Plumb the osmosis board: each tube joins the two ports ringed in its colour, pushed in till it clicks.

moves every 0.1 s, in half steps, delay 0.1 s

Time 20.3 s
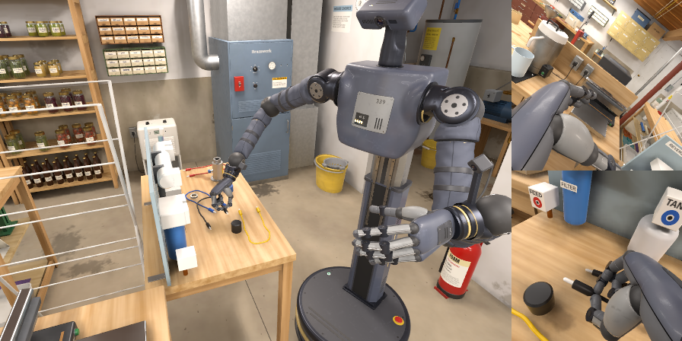C527 R464678510516589458411495455000t518537606i519552608m507544565r490540558l479540553e517596598 L549587364417524550553509584096t515512623i521394624m504394625r487393622l472396602e628631415

R509466437m500501498l500501499
R511478426r500501499l500501499e520564467
R512490422m500501499
R514500421500500503500r500502499l500501499
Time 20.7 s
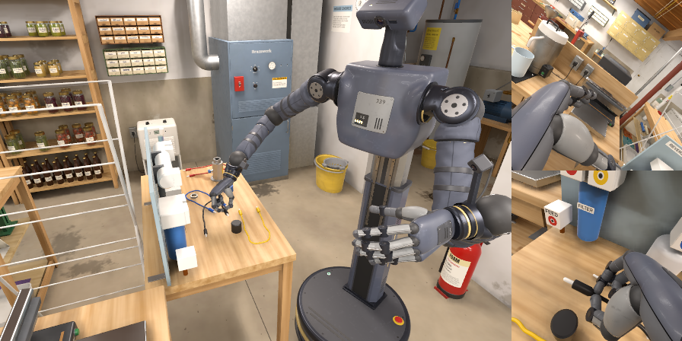C527 R466673495517589458411495455000t518537606i519552608m506545563r490542557l478541551e521608592 L549587364417524550553509584096t515512623i521394624m504394625r487393622l472396602e628631415

R512512422
R514524423
R513532432
R509542447
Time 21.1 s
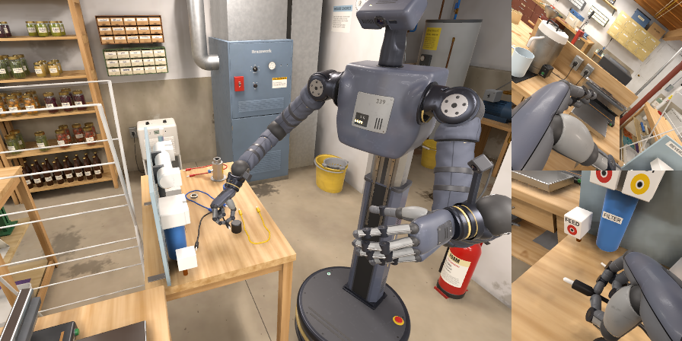C527 R469677478516590458411495455000t518537606i519552608m507545563r490543556l478542551e523621578 L549587364417524550553509584096t515512623i521394624m504394625r487393622l472396602e628631415

R507548464
R504550482500500500500
R502550493
R500542497
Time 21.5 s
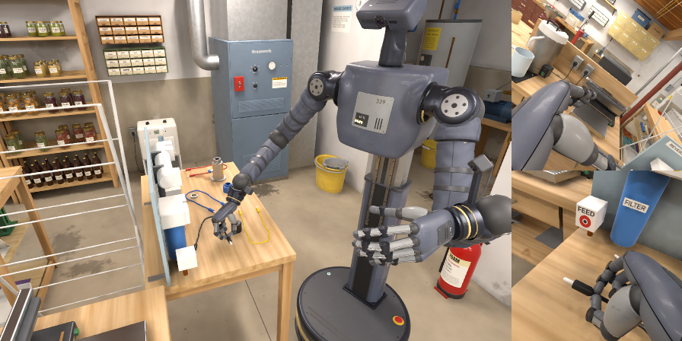C527 R470688473516590458411495455000t518537606i519552608m507545563r490543556l478542551e524626571 L549587364417524550553509584096t515512623i521394624m504394625r487393622l472396602e628631415

R502532499
R502520499
R500510500
R498504501
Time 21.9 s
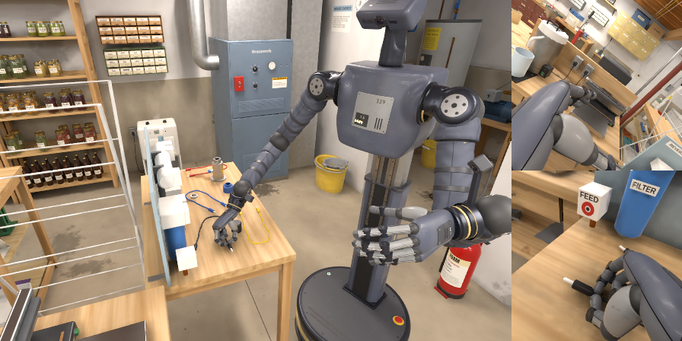C527 R470693473516590458411495455000t518537606i519552608m507545563r490543556l478542551e525627569 L549587364417524550553509584096t515512623i521394624m504394625r487393622l472396602e628631415

hold
hold
hold
Rt500508496i501493495m500500502r500500501l500499501
Rt500499500i500503498m500499506r500500504l501498503
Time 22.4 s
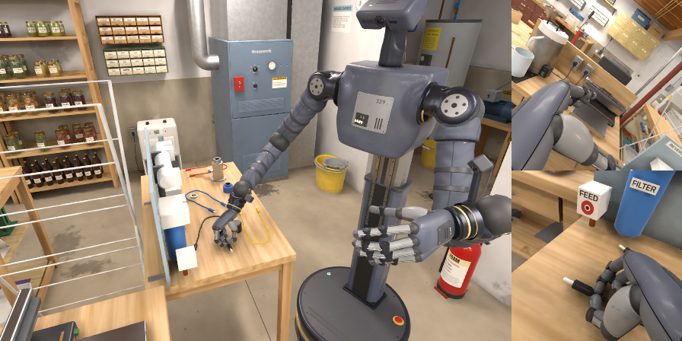C527 R470693473516590458411495455000t518537606i519552608m507545563r490543556l478542551e525627569 L549587364417524550553509584096t515512623i521394624m504394625r487393622l472396602e628631415

Rt499493500i499512499m500497507r500499506l501498507
Rt499491501i498513499m500499508r500498508l501498507
Rt499492501i498510500
Rt500496500i500504500m500501504r500498503
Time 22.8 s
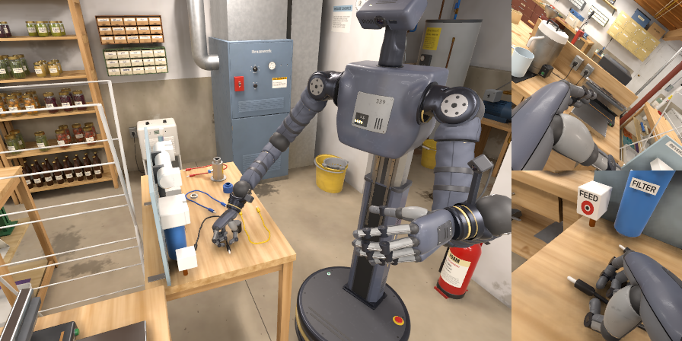C527 R470693473516590458411495455010t517529607i517565607m507543572r490541564l479539558e524627569 L549587364417524550553509584096t515512623i521394624m504394625r487393622l472396602e628631415

Rt500499500r500499501l500500501
Ri500499500r500500501
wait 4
Re488492504
Re469480509
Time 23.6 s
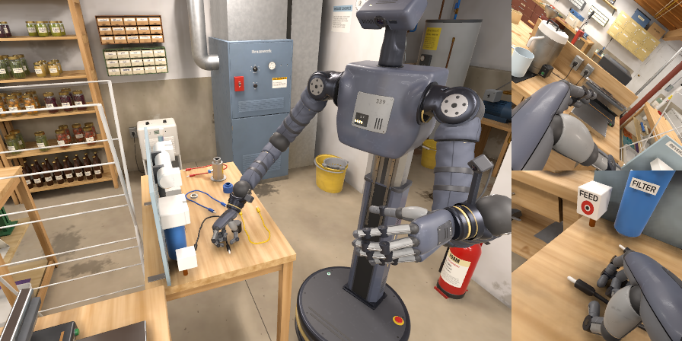C527 R470693473516589458411495455012t517528607i517566607m507543574r490540566l479539559e524626569 L549587364417524550553509584096t515512623i521394624m504394625r487393622l472396602e628631415

Re459470509
R500500500e459468506
Re462468504
Re463470501
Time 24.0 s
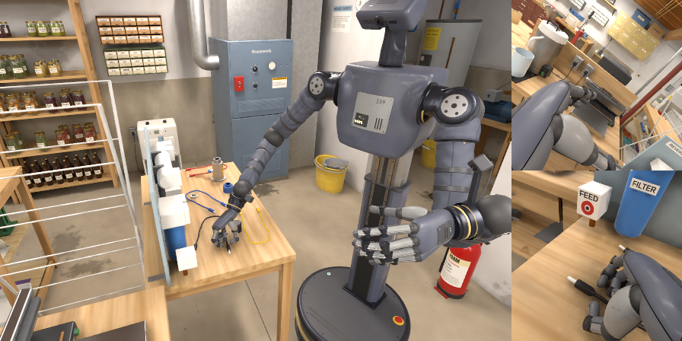C527 R470693473516590458411495455012t517528607i517566607m507543574r490540566l479539559e515620571 L549587364417524550553509584096t515512623i521394624m504394625r487393622l472396602e628631415

Re464470500
R500498500e472474499
R498496501
R499490498
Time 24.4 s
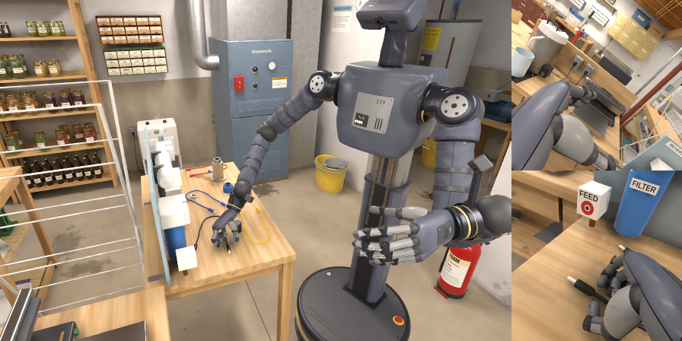C527 R470693473516590458411495455012t517528607i517566607m507543574r490540566l479539559e510615571 L549587364417524550553509584096t515512623i521394624m504394625r487393622l472396602e628631415

R497482500
R494474502
R492464506500498500500
R488456514500496500500
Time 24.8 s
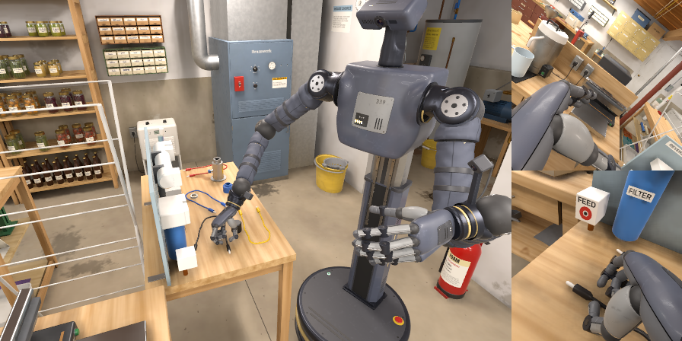C527 R469689473516590458411495455012t517528607i517566607m507543574r490540566l479539559e507611573 L549587364417524550553509584096t515512623i521394624m504394625r487393622l472396602e628631415

R487450525500496500500
R482452542500494500500
R474456558499490498500
R469468565499488498500
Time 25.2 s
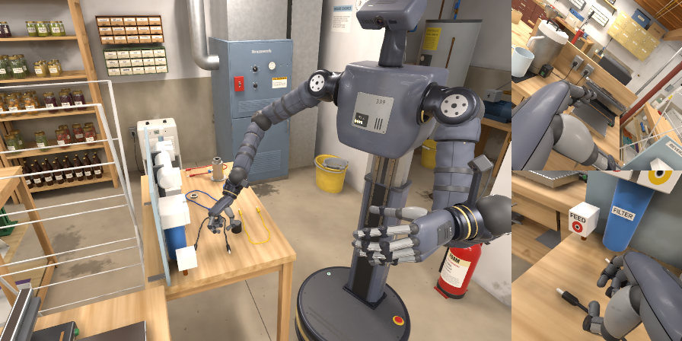C527 R465678480517590459413494451012t517528607i517566607m507543574r490540566l479539559e502599580 L549587364417524550553509584096t515512623i521394624m504394625r487393622l472396602e628631415

R473480554500492500500
R480488543500494500500
R486490537499492498500
R483490536500492500500
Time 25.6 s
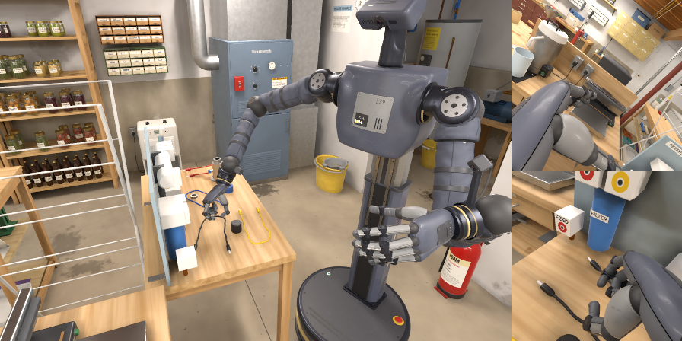C527 R460674492520589460416495446012t517528607i517566607m507543574r490540566l479539559e498586584 L549587364417524550553509584096t515512623i521394624m504394625r487393622l472396602e628631415

R483492536500494500500
R487496533
R486498531502498499500
R488500530502496499500
